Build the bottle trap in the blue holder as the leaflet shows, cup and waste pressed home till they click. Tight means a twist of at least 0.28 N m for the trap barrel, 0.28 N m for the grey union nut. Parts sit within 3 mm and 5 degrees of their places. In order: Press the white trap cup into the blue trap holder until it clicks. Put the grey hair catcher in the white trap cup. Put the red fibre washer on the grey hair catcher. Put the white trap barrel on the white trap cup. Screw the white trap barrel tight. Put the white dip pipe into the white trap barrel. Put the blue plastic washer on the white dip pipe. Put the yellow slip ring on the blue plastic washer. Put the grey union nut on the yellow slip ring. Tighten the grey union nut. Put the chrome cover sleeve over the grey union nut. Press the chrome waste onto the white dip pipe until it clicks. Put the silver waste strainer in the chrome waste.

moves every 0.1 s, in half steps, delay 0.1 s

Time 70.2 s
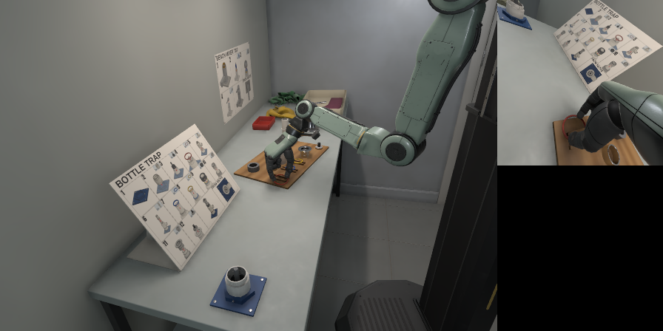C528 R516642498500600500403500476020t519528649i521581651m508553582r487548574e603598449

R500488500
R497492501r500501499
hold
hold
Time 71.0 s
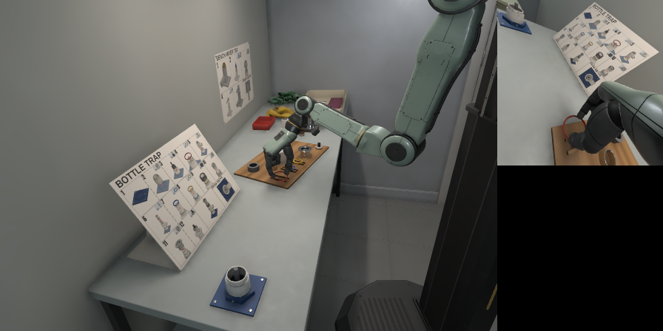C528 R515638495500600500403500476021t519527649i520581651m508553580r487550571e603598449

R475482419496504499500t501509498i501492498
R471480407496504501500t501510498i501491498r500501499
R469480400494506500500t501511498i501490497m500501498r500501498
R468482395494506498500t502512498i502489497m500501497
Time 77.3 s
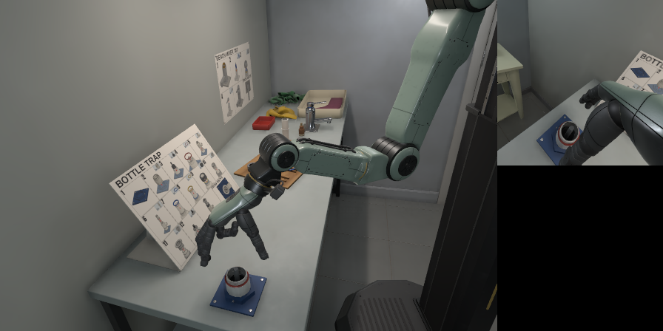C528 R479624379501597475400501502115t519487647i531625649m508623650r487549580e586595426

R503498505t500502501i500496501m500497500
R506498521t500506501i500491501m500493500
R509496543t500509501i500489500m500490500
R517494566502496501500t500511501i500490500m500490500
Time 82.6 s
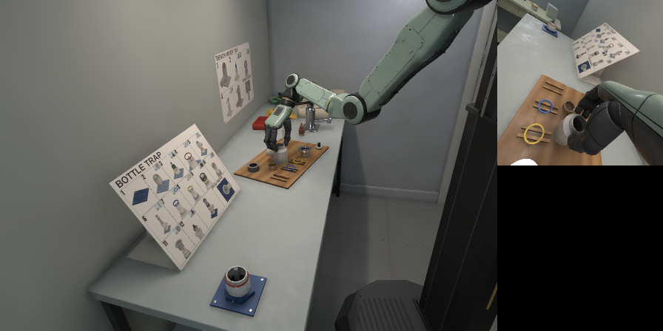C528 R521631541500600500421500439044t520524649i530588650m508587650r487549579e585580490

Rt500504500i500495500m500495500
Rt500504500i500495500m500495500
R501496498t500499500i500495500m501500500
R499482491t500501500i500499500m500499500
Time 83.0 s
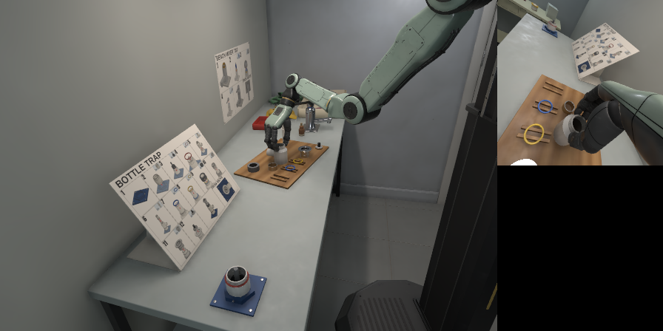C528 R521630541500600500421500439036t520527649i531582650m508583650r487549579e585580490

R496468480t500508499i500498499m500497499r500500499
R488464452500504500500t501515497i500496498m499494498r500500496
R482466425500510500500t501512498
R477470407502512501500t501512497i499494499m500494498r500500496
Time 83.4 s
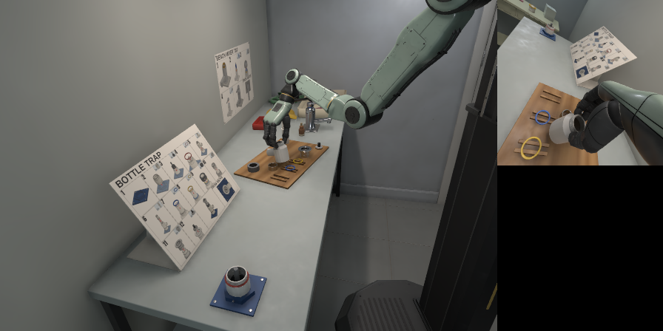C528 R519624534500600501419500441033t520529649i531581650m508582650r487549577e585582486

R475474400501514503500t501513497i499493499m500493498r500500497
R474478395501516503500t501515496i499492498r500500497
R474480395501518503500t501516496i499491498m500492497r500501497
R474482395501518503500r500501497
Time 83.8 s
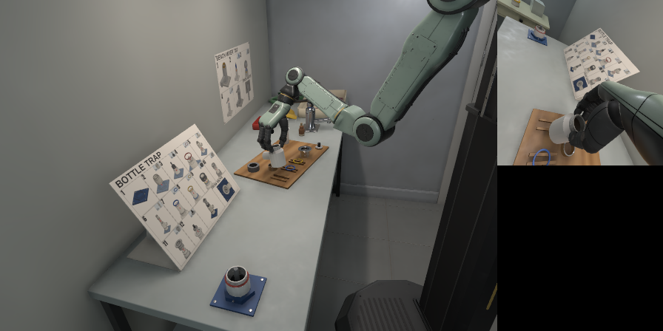C528 R513618511499600503413500451033t520529648i531581650m508582650r487549573e589591470

R472484395501518503500r500501497
R473484393501518503500r500501497
R475484393501520503500
R474486395501520503500r499501498
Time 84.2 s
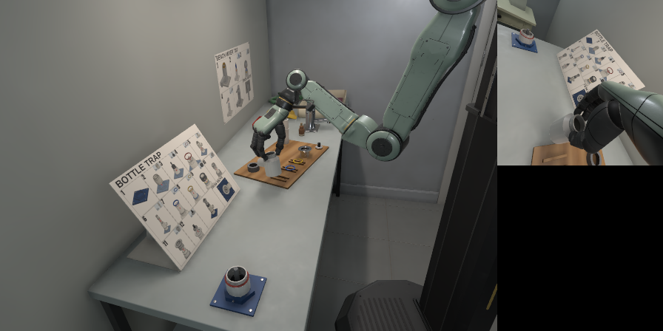C528 R507614488498600506407500464033t520529648i531581650m508581649r487550569e594596455

R474486395501520503500
R474488397503520503500
R473488399503518503500
R474488402501518503500
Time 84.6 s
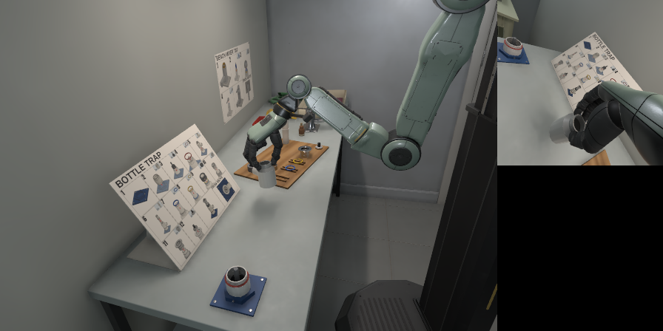C528 R502611465498600509402500480033t520529648i531581650m508581649r486551567e599598444

R476490404501518503500
R476490404503518503500
R476490402503518503500
R476492402501518503500
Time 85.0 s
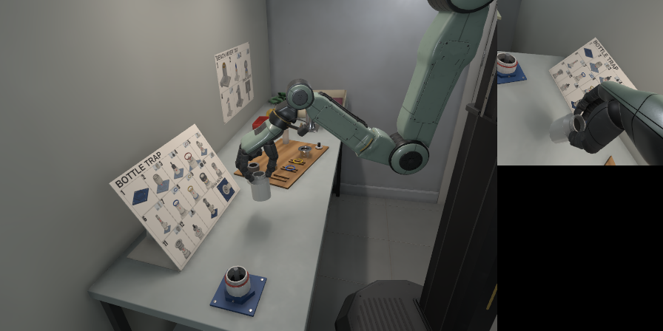C528 R496609443498599512400498494033t520529648i531581650m508581649r486551567e600599439

R475492400502518501500
R473492399502518501500
R472492397502518501500
R472492395502518501500
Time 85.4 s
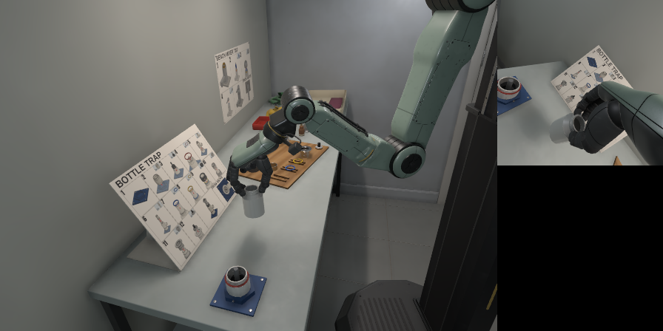C528 R490607421499599514400498509033t520529648i531581650m508581649r486551567e593597432

R473492393504516501500
R473494393504516501500
R473496393502516501500
R473498399500514500500
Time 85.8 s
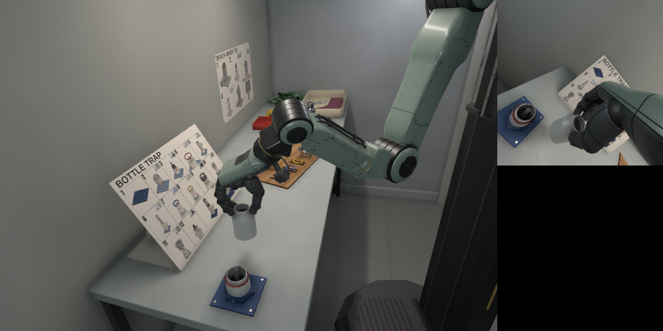C528 R484606397501599517403497522033t520529648i531581650m508581649r486551567e583593421

R476500409500512500500
R482506425502508501500
R487512448
R493514470
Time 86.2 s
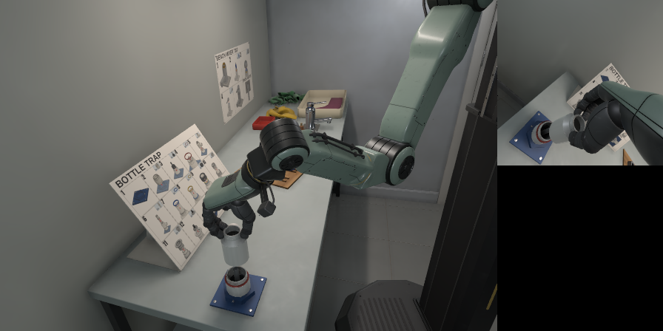C528 R480607378502598519405497530033t520529648i531581650m508581649r486551567e574587408

R497512489498500499500
R501510498
hold
hold
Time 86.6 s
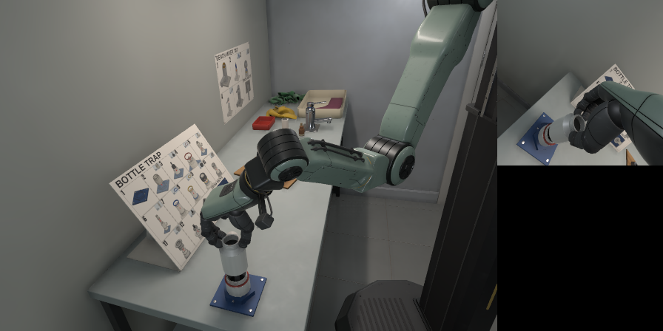C528 R479610376503598518405497530033t520529648i531581650m508581649r486551567e573585406

R500500500
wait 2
R499514502502500501500
R499528502506498500500
R500528500
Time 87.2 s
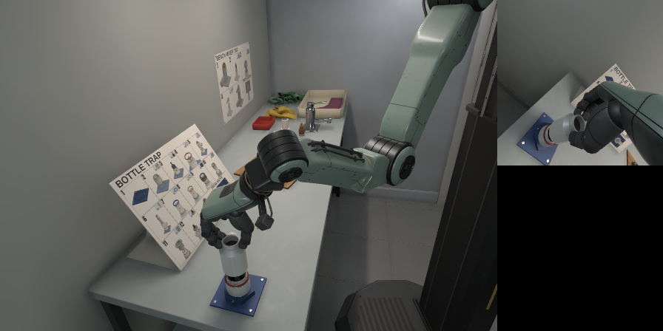C528 R479611376503598518405497530033t520529648i531581650m508581649r486551567e573586407

R500520500504500501500
R500514500502500501500
R500510500
R499508502
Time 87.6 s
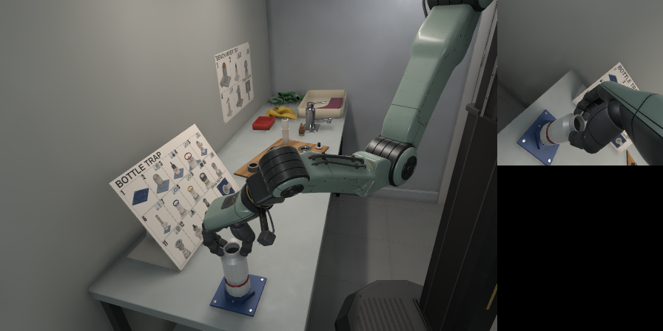C528 R479616376502598522405496529033t520529648i531581650m508581649r486551567e574586407

R500506500
R500504500
hold
hold
R500504500500512500500
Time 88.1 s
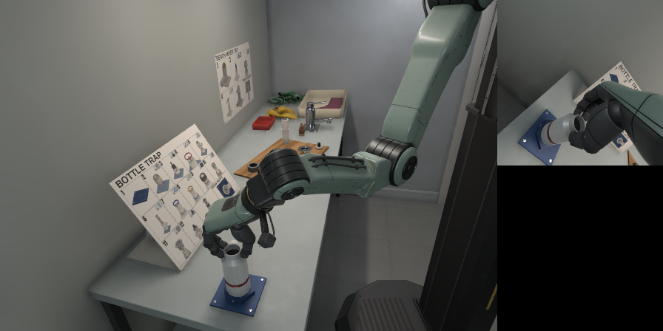C528 R479617376502598522405496529033t520529648i531581650m508581649r486551567e575586407

R499504502500528500500
R497506501501550498500t503517497i498491498r500501500
R497506501501568498500
R497504501501576498500
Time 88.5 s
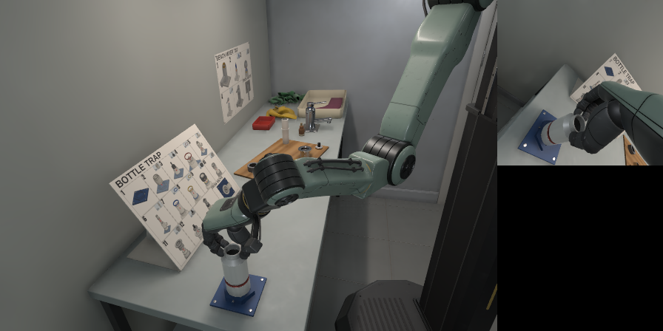C528 R479617376507598520413496549033t519529648i531580650m508581649r486551567e570583403

R499504504503572499500
R499504502503544499500
hold
R502504501500502500500
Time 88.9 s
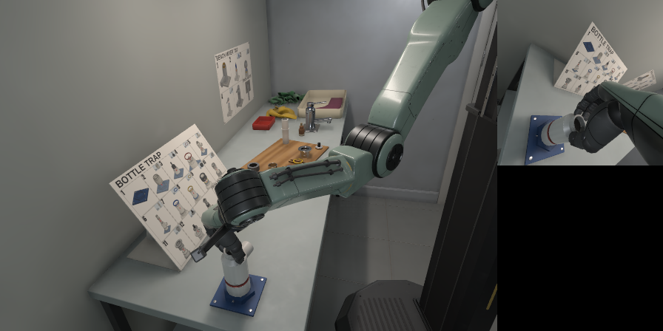C528 R479617376516598515445496583033t519529649i530580650m508581649r486552567e559572395

hold
Rt502513497i499493498m500495498
Rt501504499i500498499m500498499
Rt500499500i500501500m500501500
hold
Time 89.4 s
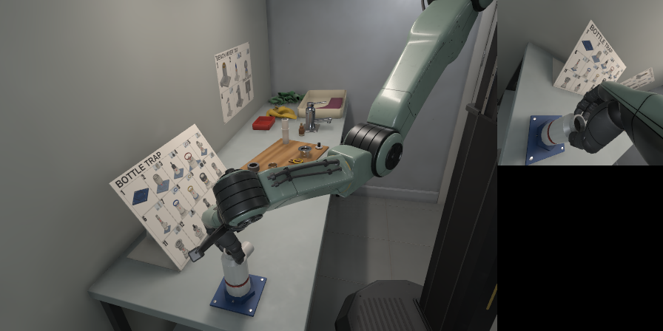C528 R479617376516598515446496584035t519528649i531582650m508582649r486552567e559572395

R502504501500498500500t500499500i500501500
R502504501500484500500t500499500m500501500
R502502501497468501500t500497500i500503500m500503500
R504500501495452503500t500495500i500507500m500506500r500498503
R504500501494438505500r501497507
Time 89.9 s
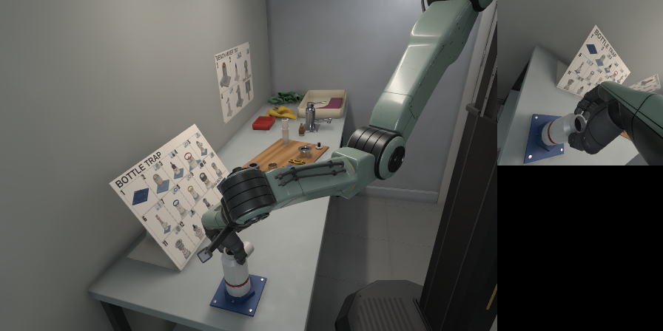C528 R479618376513598516436496577039t520526649i531584650m508584649r486552567e562575397

R504500501492430504500t500499500i500503500r501497508
R504500501491424503500r500499507
R503500503491420501500r500500505
R503500503489422501500
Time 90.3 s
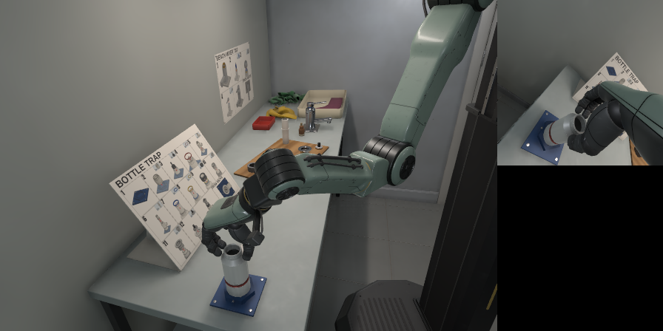C528 R479618376503599515406498534047t519523649i531589650m508589649r487549576e575587408

R501500503490426499500r500500502
R501500503490428497500
R499500502490430497500
R499500502490430497500
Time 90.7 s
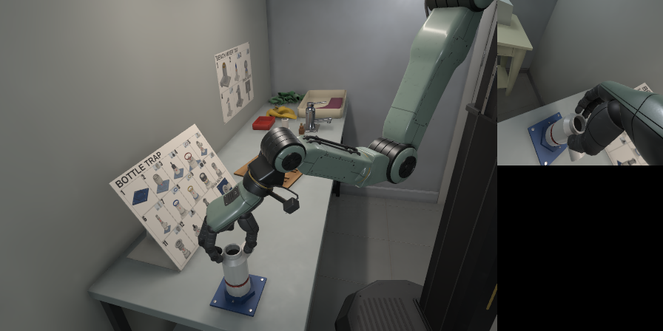C528 R479618376497600509403499477047t519523649i531589650m508589649r486549579e580592419

R499498502491430495500
R497498501494430494500
R497500501494428494500
R497500501495426494500
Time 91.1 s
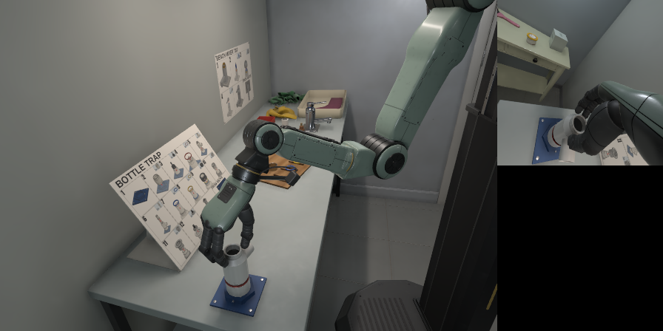C528 R479618376497600502428500430047t519523649i531589650m508589649r486549579e575591424

R497498501499424496500
R500498500499422496500
R500498500499418497500
R499498502499416497500
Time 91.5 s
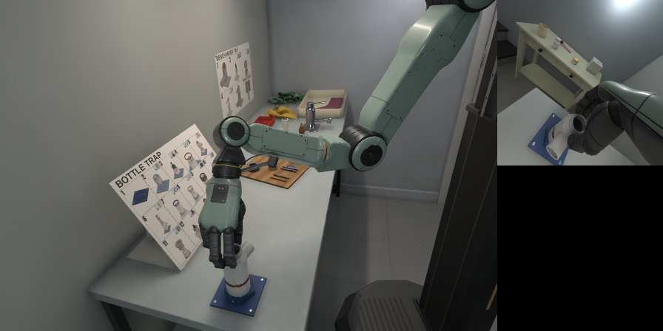C528 R479618376499600501479500402047t519523649i531589650m508589649r486549579e562584425

R499498502501418498500
R500498500501440498500
R501496498499472497500
hold
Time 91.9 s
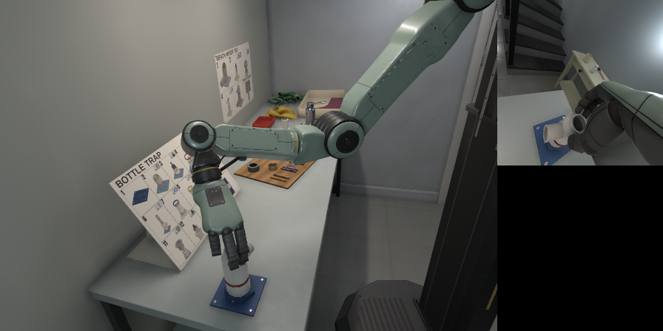C528 R479618376499600500535500406047t519523649i531589650m508589649r486549579e547572422

hold
hold
hold
Rt500502500i500499500m500499500
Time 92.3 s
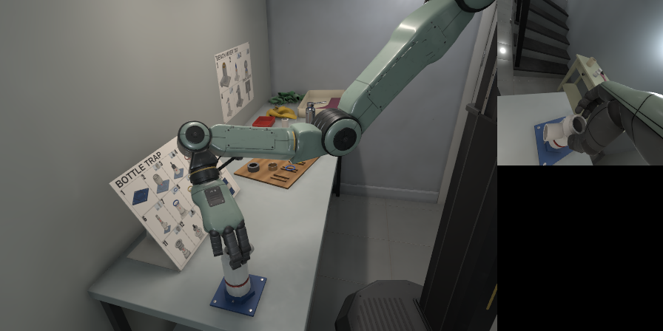C528 R479617376500600500538500407047t519523649i531589650m508589649r486549579e546571421

Rt500505500i500496500m500496500
Rt500505500i500496500
R500500500500504500500t500505500i500496500m500496500
R500500500500516500500t500503499i500499500m500500501
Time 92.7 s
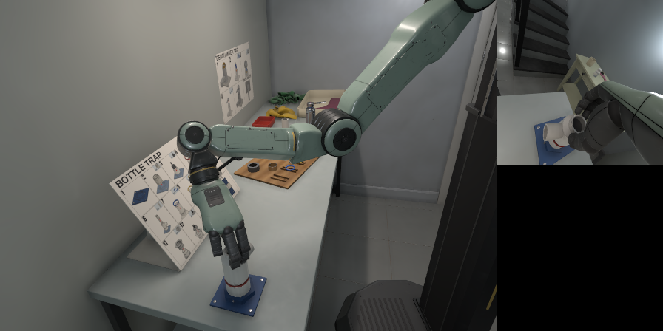C528 R479617376500600500538500407040t519526649i531586650m508586649r486549579e546571421

R500500500500532500500t501511497i500496499m500497499r500500498
R502502501500556500500t502520495i499492498m500493497r500500496
R503500499500576500500t502520495i499492498m499492497
R504500499500584500500t503521495i499491498m499491497r500500497
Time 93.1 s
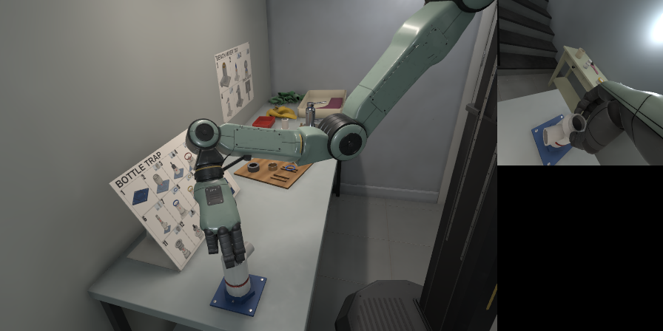C528 R479618376500600500513500401034t518530648i531583649m508584649r486549577e552577424

R503500497502582501500t504520495r500500497
R503500497502580501500t504519496m500491498r500500497
R501500498499578502500t504518496i499493499m500492498r500501497
R501500496499576502500t504516497i499494499m500493499r500501497
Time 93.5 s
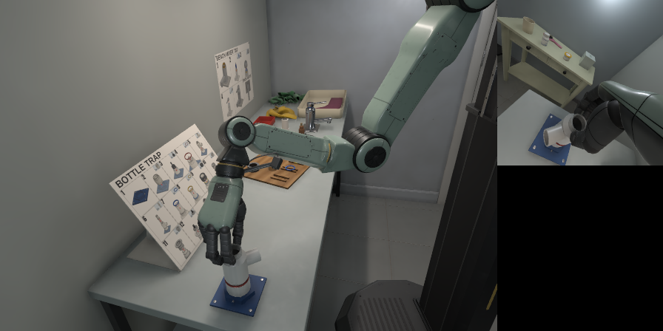C528 R479618377500600500452500412033t518530648i531582649m507583649r486549573e568587425

R503502497502572501500t504515497i499495499m500495499r500501497
R501502496502570501500t504512497i499496499m500496499r500501497
R501502496500570500500t504509498i499497499m501497499
R501502496500570500500t504508499m501498500r500501498
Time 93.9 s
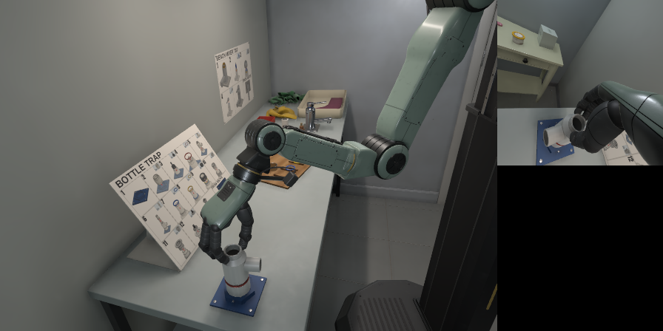C528 R479617377500600500413500451034t518530648i531582650m507583649r486550569e578592423

R501502496503570499500r500501499
R499502496503570499500t504510498
R499502496501572498500
R499502496500574500500
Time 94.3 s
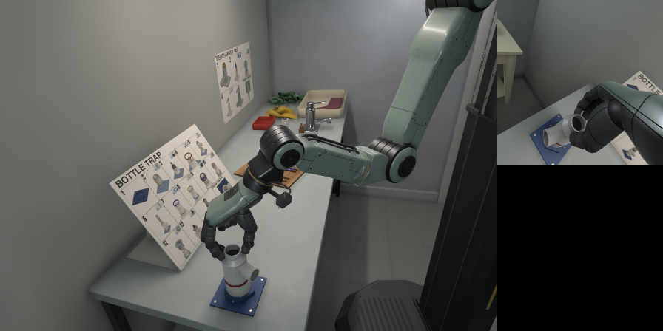C528 R479618377500600500400500503034t518530649i531583649m508583649r486551567e580592418

R499502497502576501500
R499502497503580499500
R497502497501582498500
R497502497501574498500
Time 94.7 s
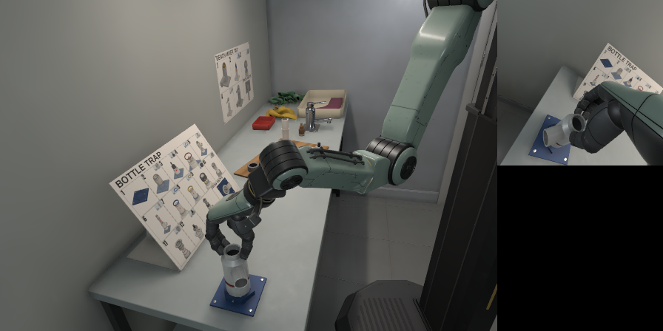C528 R479618377499600500418500558034t519530648i531583649m508583649r486551567e575587409

R499500497501544498500
hold
Ri499496499m500497499
hold
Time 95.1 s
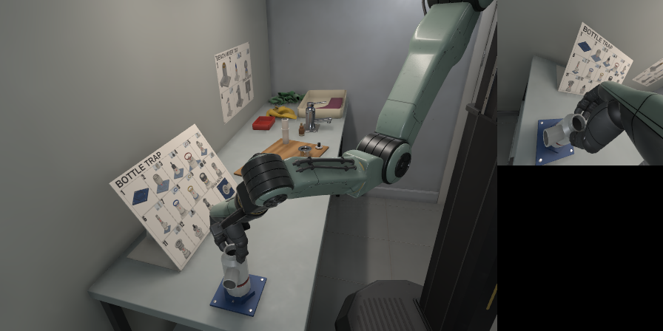C528 R479618376500600500443500582034t518530648i531583649m508583649r486551567e568581402

Rt503507499i499497500m500498500
Rt501502500i500499500m500499500
R498500499500496500500t500499500i501500500m500501500
R498500499500484500500i500501500
R498500499500466500500t500499500m500502500
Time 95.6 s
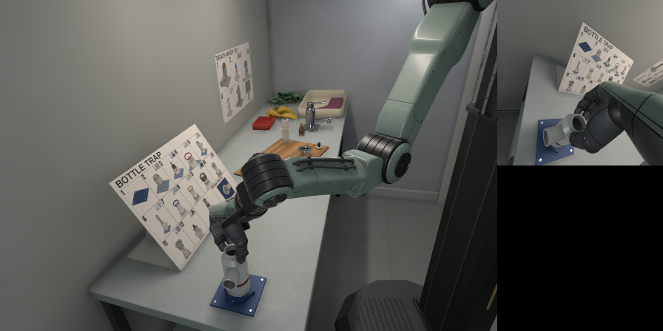C528 R479618376500600500442500582036t518529649i531583650m508583649r486551567e568582402

R499502502498444499500i500502500
R501502503498426499500t500497500i500504500m500504500
R501500503500422500500t500497500i500502500m500502500
R502500501499424502500t500497500m500502500r500499501
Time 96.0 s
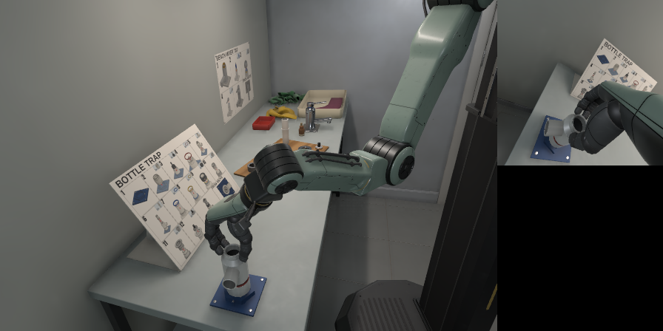C528 R479618376501600500415500552040t518527649i531586650m508586649r486551567e575587409

R501500498497426501500i500501500r500498506
R500500500498428499500t501499500
R499500502500430500500r500499507
R501502503497430501500i500501500r500499506
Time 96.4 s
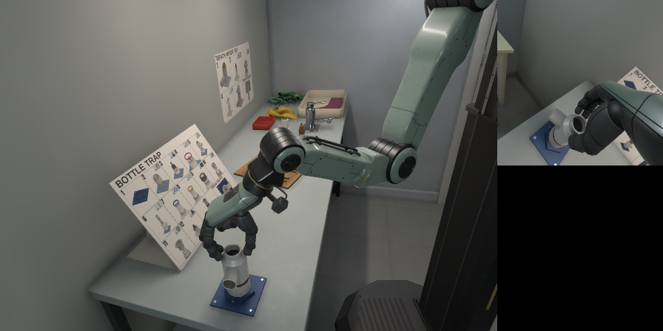C528 R479618376500600501400500498045t519524649i531588650m508588649r486549572e580592418

R502500501498430499500r500499505
R500500500498430499500
R498500499498430499500
R500500500498430499500r500500501
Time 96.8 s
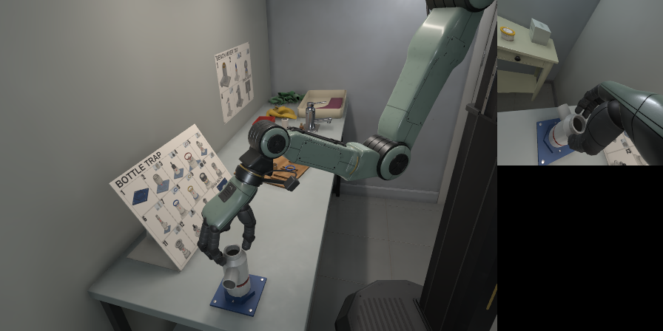C528 R479618376500600501415500447045t519524649i531589650m508588649r486548579e578592423

R500500500498428499500
R500500500499426497500
R500500500499424497500
R500500500501422498500
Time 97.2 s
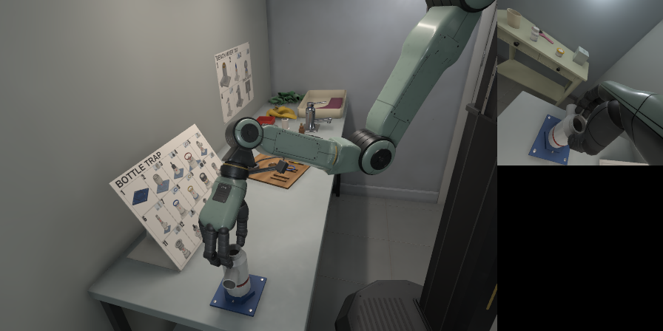C528 R479618376499600500455500410045t519524649i531589650m508588649r486548580e568587425

R500500500501418498500
R500498500499418497500
R500498500499422497500
R500498500501448498500
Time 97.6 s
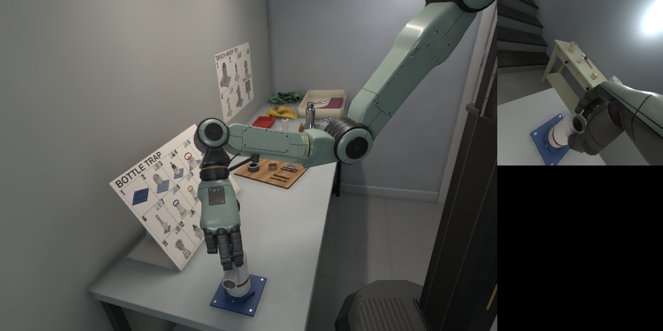C528 R479618376499600500515500401045t519524649i531589650m508588649r486548580e552577423

hold
hold
hold
Rt500501500i500499500
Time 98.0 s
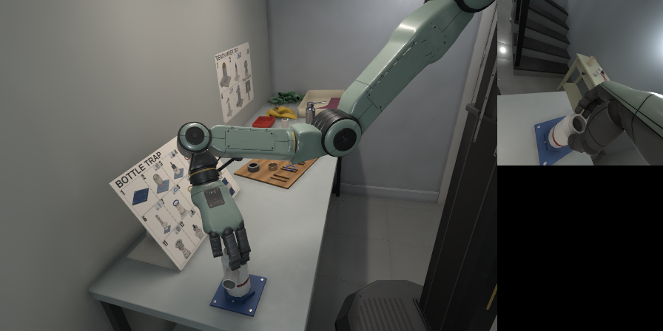C528 R479618376500600500537500407045t519524649i531589650m508588649r486548580e546571421

Rt500505500i500496500m500496500
R500500500i500495500
R500500500500502500500t500504500i500496500m500496500
R502500501500514500500i499500500m500501500
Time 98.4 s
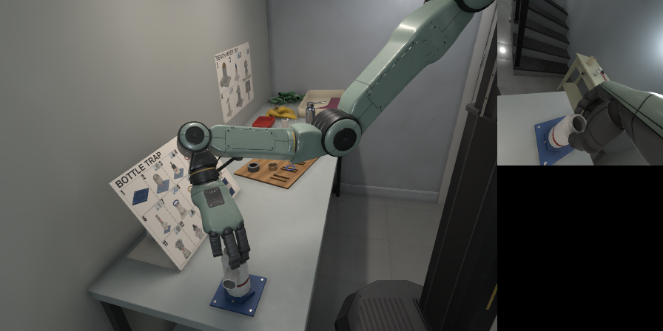C528 R479618376500600500537500407039t519527649i531585650m508585649r486548580e546571421

R502500501500532500500t501510498i499497499m500498499r500500498
R502500501500556500500t502518496i499493498m500494498r500500496
R501500498500576500500t502518495m500493498
R503500499499584502500t503518496i499492499m500491498r500500496
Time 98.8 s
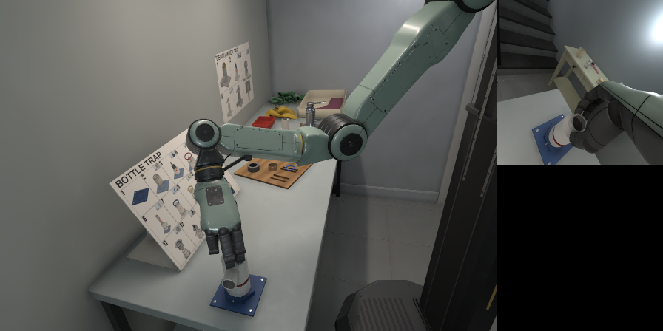C528 R479618377500600501513501401034t518530648i530583649m508584649r486548578e552577423

R503500499499584502500r500500497
R501500496500580500500t503516496m500492498r500500497
R501502498500578500500t503515496i499494498m500493498r500501497
R501502498500576500500t503512498i500496499m500495499r500501497
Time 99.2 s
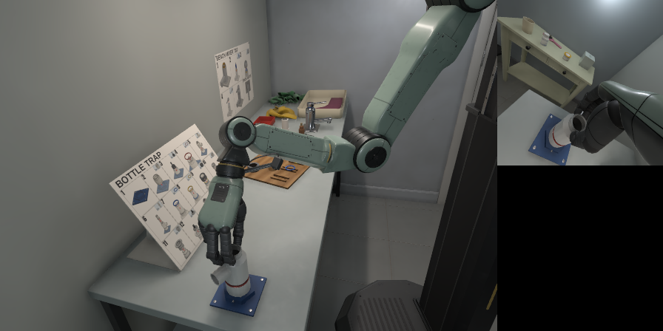C528 R479618377500600500452500412034t518530648i530582650m508583649r486548573e568587425

R501500498502572501500t503511498i500497499m500496499r500501497
R501502498502570501500t503510498r500501497
R501502498502570501500t503509498m500496499r500501498
R501500498502570501500m500497499r500502498
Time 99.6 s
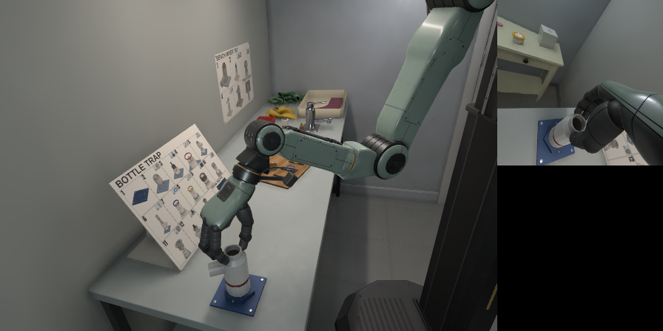C528 R479618377500600499413500451034t518530648i531582649m508583649r486550569e578592423

R501502496502570501500
R501502498502570501500m500496499
R499500497501572498500t503510498
R499500497501574498500t503512498i499495499m500495499
